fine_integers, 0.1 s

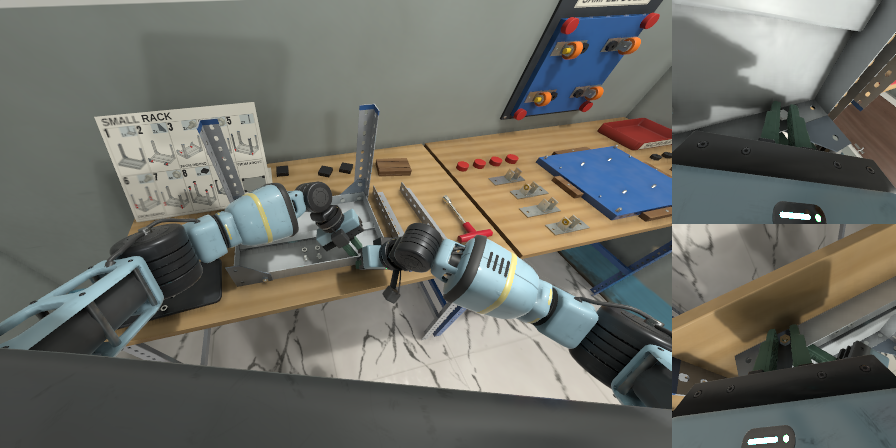R 493 -39 21, 32 41 -85, -28 90 33, 18. L 523 -26 22, -16 -58 -80, 24 -81 54, 12. Base. Head 5 49. Camera 142 6 576, 66 5 -75, 8 -100 0
49302,-3901,2086,-3012,26881,5457,1801,52260,-2610,2241,25132,2407,-3075,1180,0,0,0,807,8502

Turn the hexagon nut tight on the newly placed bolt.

49272,-3692,2045,-4302,26560,-374,2710,51942,-2845,2184,25089,2308,-3204,242,-4,3,-3,818,8502
